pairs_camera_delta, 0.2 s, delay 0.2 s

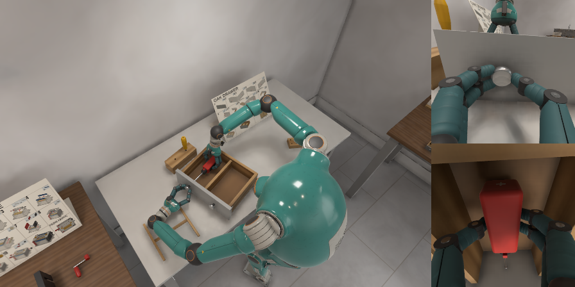R -26 116 1586, -15 75 65, 78 49 -38, 35, tips 0 -26 144, 12 26 146, -12 26 146. L -156 248 1485, 63 -61 48, 78 49 -39, 21, tips 0 19 144, 12 -20 146, -12 -18 145. Base. Camera 1403, -2 -60 -80

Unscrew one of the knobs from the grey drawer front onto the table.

R: position x=-3 y=+3 z=-5 rotation rx=-0.1 ry=-0.3 rz=+0.1 grip=-14 thumb thumb_x=+0 thumb_y=+41 thumb_z=-23 index index_x=+0 index_y=-37 index_z=-18 middle middle_x=+0 middle_y=-37 middle_z=-17 | L: position x=+1 y=-1 z=+1 rotation rx=+0.1 ry=+0.1 rz=+0.1 grip=-15 thumb thumb_x=+0 thumb_y=-33 thumb_z=-19 index index_x=+0 index_y=+29 index_z=-13 middle middle_x=+0 middle_y=+23 middle_z=-10 | base forward=+0 left=+0 turn_left=+0.0
